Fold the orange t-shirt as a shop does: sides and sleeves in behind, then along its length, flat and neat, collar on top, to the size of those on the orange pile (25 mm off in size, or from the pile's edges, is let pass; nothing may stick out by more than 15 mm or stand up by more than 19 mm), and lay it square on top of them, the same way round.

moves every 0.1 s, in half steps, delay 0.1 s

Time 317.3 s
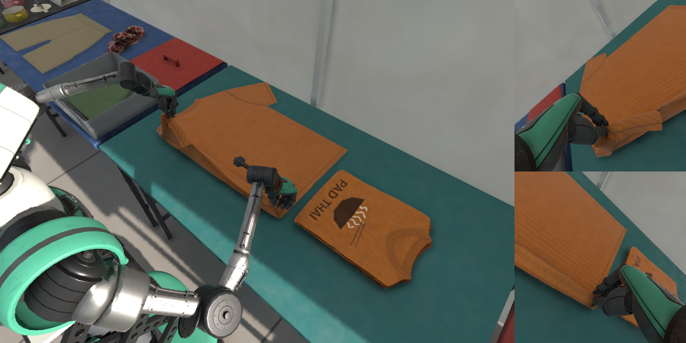C550 R504710391489598486565518574000t516542624i522555627m505550625r488547622l472549609e469678300 L412686472494600494434491426000t515459625i522449626m508449625r488453622l472451609e315644441

R480498473 L482500473 B516501501
R480500471 L482498471498502500500 B517501501
R480500471 L482498471 B517501501
R478498471 L480500473 B518501502
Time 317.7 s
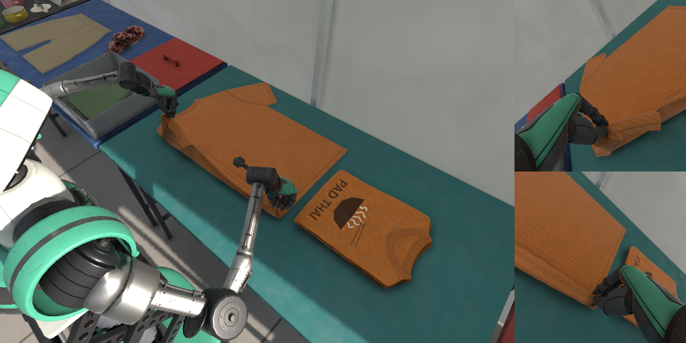C550 R504709390489598487566517573000t516542624i522555627m505550625r488547622l472549609e472679299 L412686472494600493433491426000t515459625i522449626m508449625r488453622l472451609e314643445

R478500469 L480500473 B518501502
R478500471 L480498473 B518501501
R480500471 L482500473 B516501501
R482498473 L484500473 B516501501
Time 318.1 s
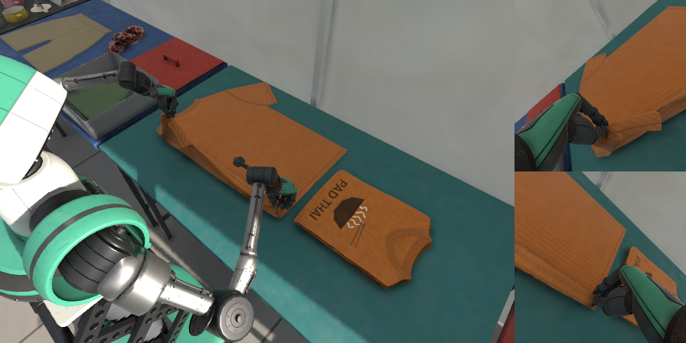C550 R504710391489598487566517573000t516542624i522555627m505550625r488547622l472549609e475679298 L413686472494600493433491426000t515459625i522449626m508449625r488453622l472451609e313642448

R482500473 L484498473 B515501501
R483500475500502500500 L483498475500502500500 B514501501
R485500478 L485500480 B512501501
R485498480 L486500482 B512500501
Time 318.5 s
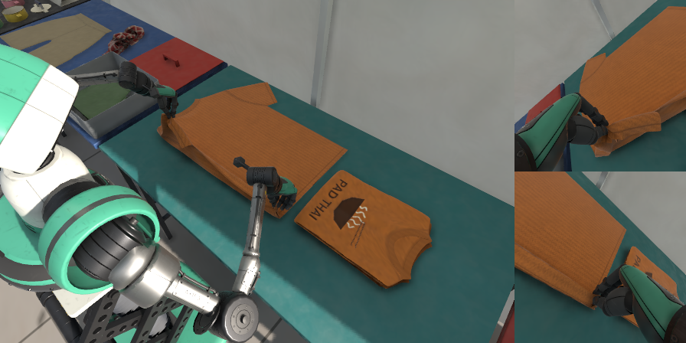C550 R504710390489598487566517573000t516542624i522555627m505550625r488547622l472549609e478679297 L412686472494600493433491426000t515459625i522449626m508449625r488453622l472451609e313640452

R486498484 L488498482 B510500501
R490500486 L492498487 B508500501
R493500489 L493500489 B506501500
R493498491 L493500493 B505501500
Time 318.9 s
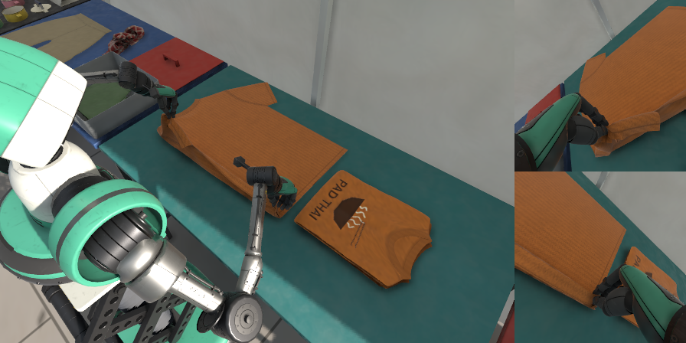C550 R504710390488598487566518573000t516542624i522555627m505550625r488547622l472549609e480679297 L413686472494600493433491426000t515459625i522449626m508449625r488453622l472451609e312639453

L495498495
hold
L500498498
hold
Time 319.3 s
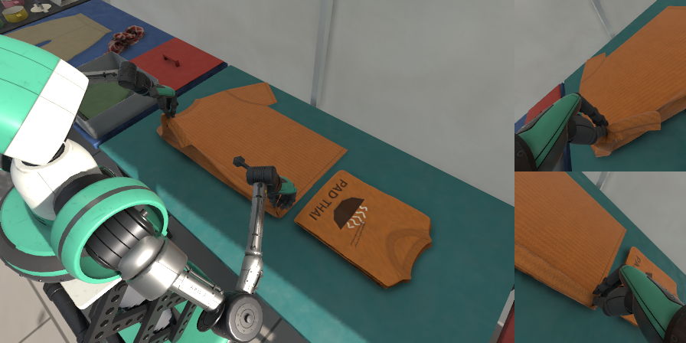C550 R503710391489598487566518573000t516542624i522555627m505550625r488547622l472549609e480679297 L412686472494600493433491426000t515459625i522449626m508449625r488453622l472451609e312638454

hold
hold
hold
hold
hold
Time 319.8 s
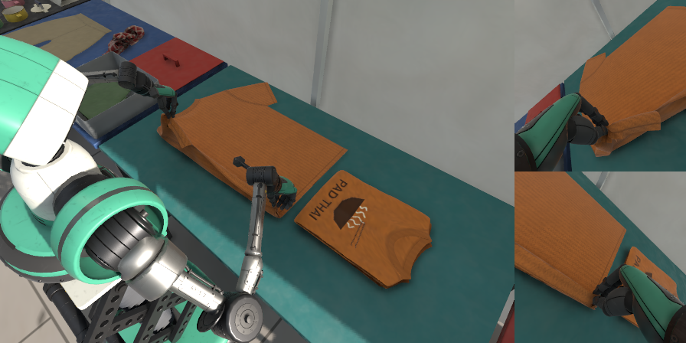C550 R503710390489598487566518573000t516542624i522555627m505550625r488547622l472549609e480679297 L412686472494600493433491426000t515459625i522449626m508449625r488453622l472451609e312638454

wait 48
R505494509497500504500 L516498518497500504500
R512490518495500505500 L531498539493500507500
R515494520493500507500 L540506548491500509500
R516502518493500507500 L540516546491500509500
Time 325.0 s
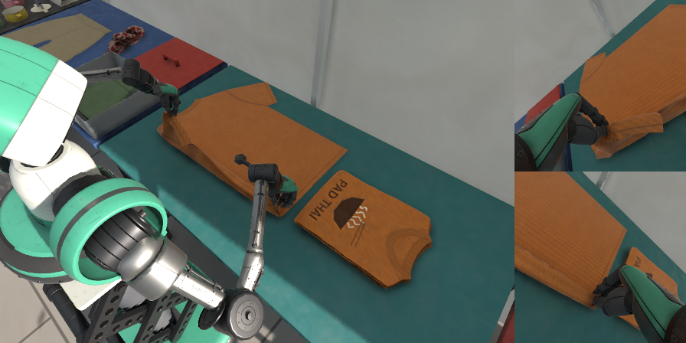C550 R504708392487598485565520573000t516542624i522555627m505550625r488547622l472549609e481679300 L415686476492599491433488426000t515459625i522449626m508449625r488453622l472451609e317640456

R512504514493500507500 L537520541493500509500
R511504512493500505500 L533522537493500507500
R509506511493500507500 L532526535493498507500
R511508512493500507500 L532528535491498507500
